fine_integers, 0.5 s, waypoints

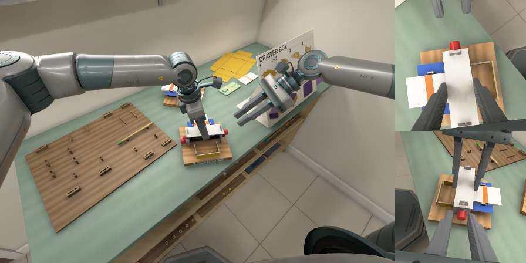R 525 -275 130, 5 71 -71, 100 -7 0, 28. L 542 -150 84, -2 -26 -97, -100 7 0, 47. Base. Camera 130 -22 578, 63 -16 -76, -24 -97 0
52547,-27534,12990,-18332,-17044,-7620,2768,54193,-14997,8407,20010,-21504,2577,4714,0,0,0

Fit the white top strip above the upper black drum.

52595,-27493,12970,-18359,-17045,-7573,2768,54141,-14923,7882,19699,-21180,3021,4217,2,0,0
